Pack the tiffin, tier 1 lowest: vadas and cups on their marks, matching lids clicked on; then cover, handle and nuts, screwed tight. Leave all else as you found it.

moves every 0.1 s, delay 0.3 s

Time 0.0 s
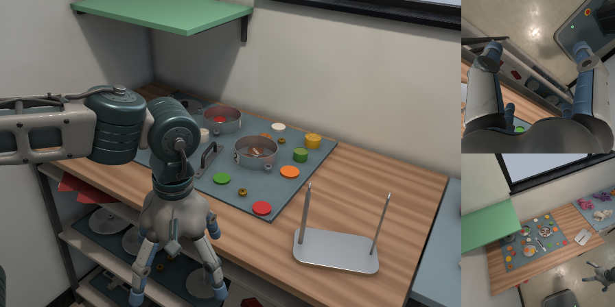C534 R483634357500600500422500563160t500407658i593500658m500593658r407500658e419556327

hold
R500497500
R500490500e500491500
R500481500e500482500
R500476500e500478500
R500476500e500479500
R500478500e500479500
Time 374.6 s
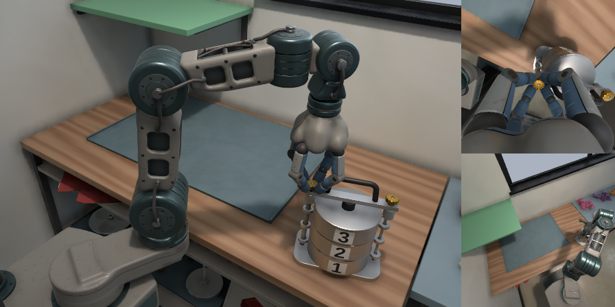C534 R546622401500600500565500424018t500483657i518500658m500520657r481500657e474567396

R501513499500513502500t500525483
R501512499500517502500
R501512499500519502500
R501512499500521502500
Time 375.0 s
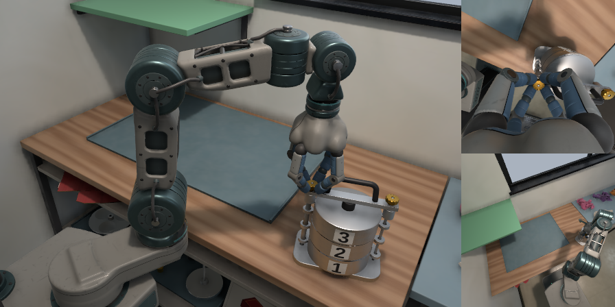C534 R546622401502600500562499421017t500484656i517500657m500520657r482500657e473567397

R500512499500520502500
R501512498500514503500
hold
hold
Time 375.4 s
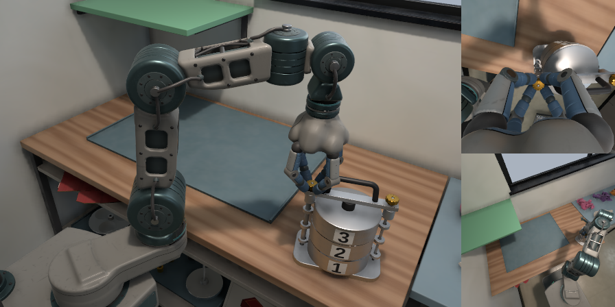C534 R546622401502600500540499408016t500484655i517500657m500519656r482500657e473567398

R500505497500500502500t500518489i466500477m500466479r533500478
R500500497500497503500t500506497i487500494m500488495r512500494
R500498498t500499500i501500500m500501500r499500500
R500499498500498501500t500498500i503500500m500503500r497500500
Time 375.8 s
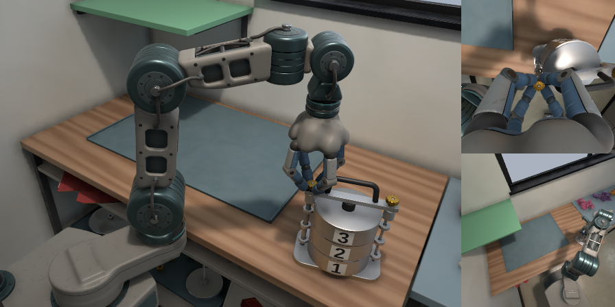C534 R546622401503600500532499405016t500485654i517500657m500520656r482500657e474567398

R500499499500482500500t500497499i504500499m500505499r495500499
R501499499500467500500i503500499r497500499e502499490
R501500499500474500500m500501500r498500500
Rm500498500
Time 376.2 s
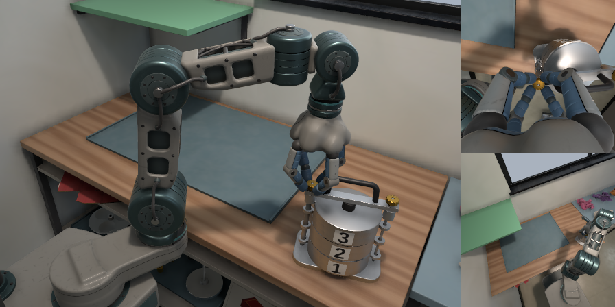C534 R546622400500600500537500407022t500482656i520500658m500522657r480500658e474568398

Rm500498500
R500500500500500501500
hold
R500501500500500500500
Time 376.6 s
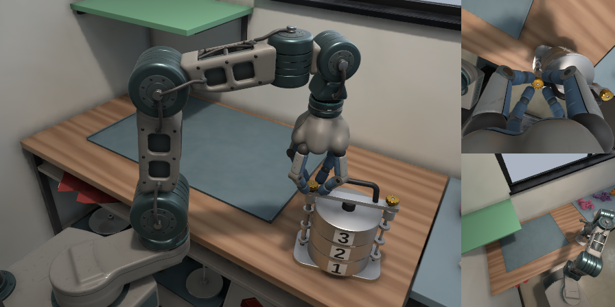C534 R546622400501600500565500424027t500479655i523500657m500525656r477500657e474567395

hold
hold
Rt500499503i496500500m500498501r504500500
hold
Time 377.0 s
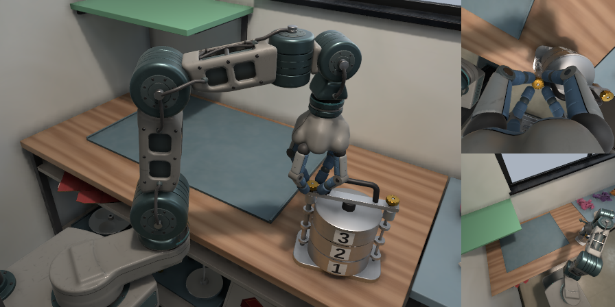C534 R546622400500600500565500424025t500479655i523500657m500524656r476500657e475567395

Rt500500502i496500500m500498501r504500500
Rt500504500i495500500m500496500r501500500
Rt500505500i500500501m500496500r499500500
Rt500505500i501500500m500496500
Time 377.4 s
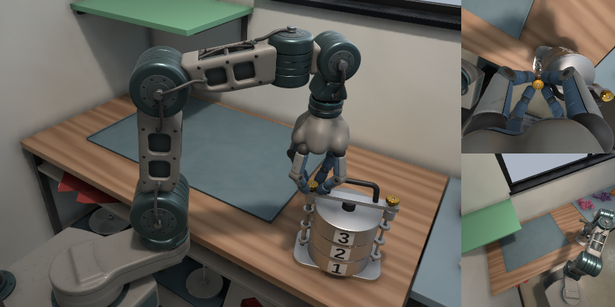C534 R546622400500600500565500424025t500478657i521500657m500522657r479500657e475567395

Rt500509495i483500491m500485492r517500492
R500500500t500520487i467500478m500469480r532500480
R500501500t500527480i458500468m500459468r541500469
R500506500500501500500t500524484i463500473m500463473r537500474
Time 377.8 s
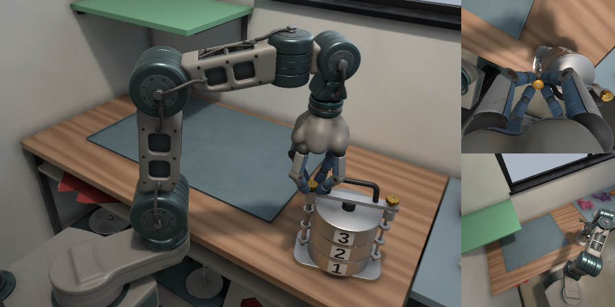C534 R546622400500600500565500424021t500481658i520500658m500521658r478500658e475567395

R500511499500502500500t500526483i460500470m500461470r540500471
R500512499500507501500
R500512499500513501500i460500469r540500470
R500511499500518502500
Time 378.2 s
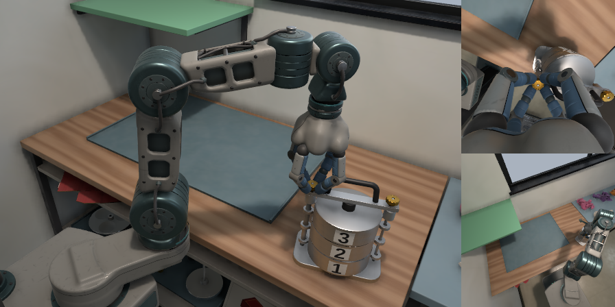C534 R546622400501600500565500424017t500483656i517500657m500518656r481500656e474567395

R500511499500520502500
R500511499500521502500
R500511499500521502500
R500511498500515502500
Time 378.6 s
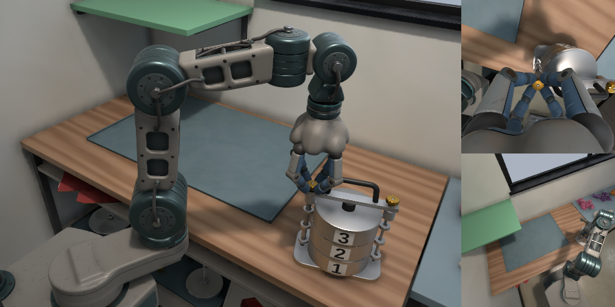C534 R546623400502600500553499415016t500483656i517500657m500518656r482500656e474567396

hold
hold
R500504496500500503500t500518489i468500478m500468480r532500479
R500499496500497503500t500506497i488500494m500488495r512500494
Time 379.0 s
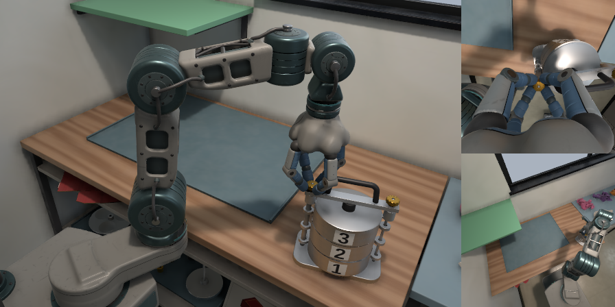C534 R546623401502600500532499405017t500485655i517500657m500521656r481500656e474567397

R500498497t500499500i501500500m500501500r499500500
R500498498500498500500t500498500i503500500m500503500r497500500
R500499498500482500500t500497500i503500500m500504500r496500500
R500499499500467500500t500499499
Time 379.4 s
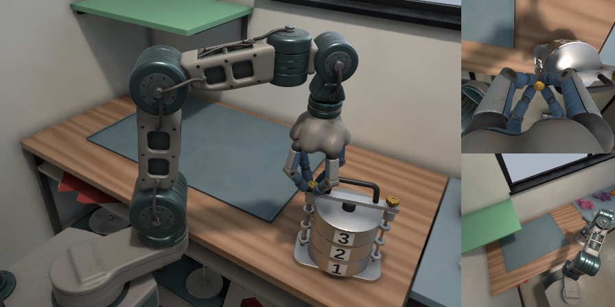C534 R546622400500600500536500407019t500484655i518500657m500521656r480500657e474567397

R500500499500474501500m500500499
Rm500497500
R500500500500499500500m500497500
R500500500m500498500
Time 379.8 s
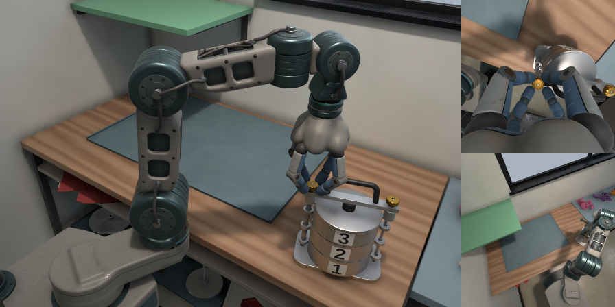C534 R546622400501600500558500419026t500480656i521500657m500525656r477500657e474567396

Rt500495502i496500500m500499502r503500501
Rm500499501
Ri496500500m500498501r504500500
Ri501500500m500496500r505500500
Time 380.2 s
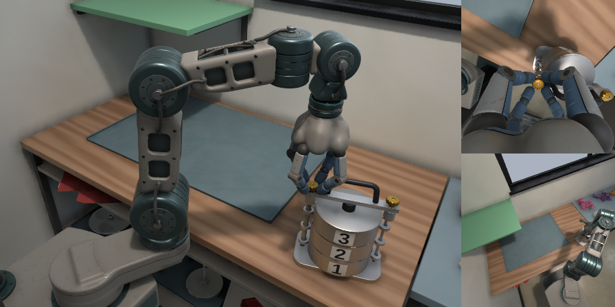C534 R546622400500600500565500424023t500480655i521500657m500522656r476500657e475567395

Ri499500499m500499500r502500499
Rt500511495i482500491m500484492r517500491
Rt500521489i467500479m500469480r532500479
Rt500526484i458500468m500460469r541500468
R500501500t500522487m500462471
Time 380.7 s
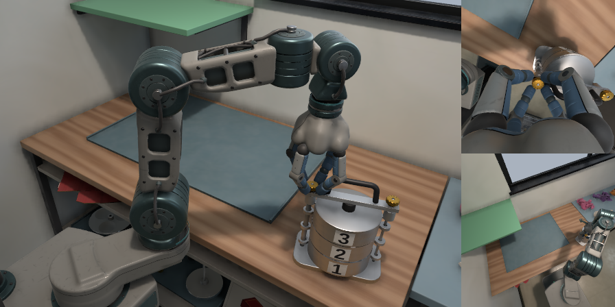C534 R546622400500600500565500424026t500476657i520500657m500521658r479500658e475567395

R500506500500500500500m500462471
R500512499500502500500t500520488
R500512499500507500500r540500470
R500511499500512501500t500521487
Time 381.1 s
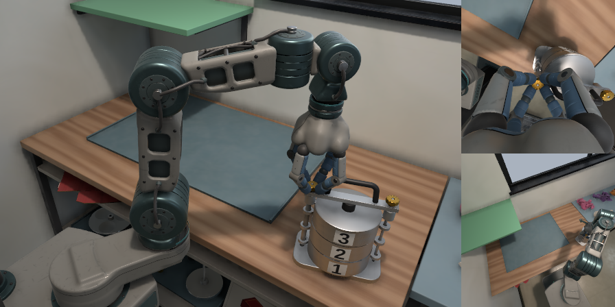C534 R546622400500600500564500424017t500482654i517500657m500518656r481500657e475567395

R500511499500516502500
R500511500500519502500
R500511500500521502500
R500511499500521502500
